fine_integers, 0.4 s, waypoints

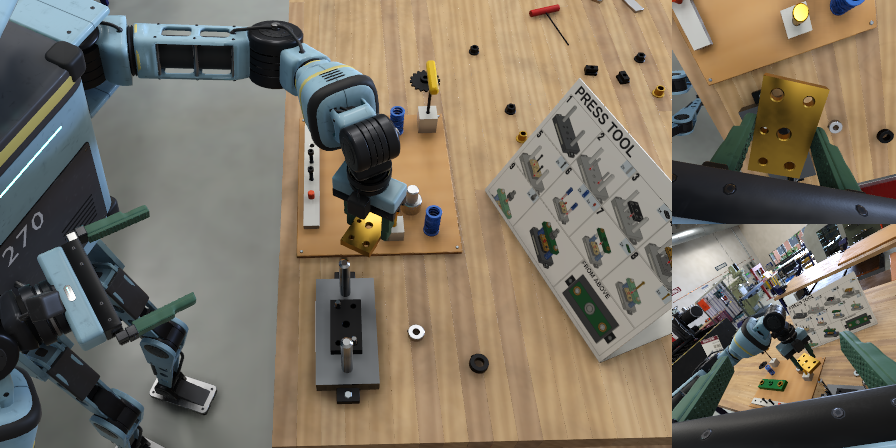R 410 -86 454, 56 83 -9, 77 -55 -33, 110. L 556 229 177, 1 1 -100, 99 -14 1, 56. Base. Camera 771 -382 1102, -24 52 -82, 93 38 -3
41032,-8596,45385,-17666,-5901,-13413,11000,55609,22935,17716,23735,20549,167,5577,0,0,0

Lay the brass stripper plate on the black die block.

40953,-8652,45492,-17673,-5878,-13411,11000,55916,13946,16995,20482,23737,132,4580,16,-30,3
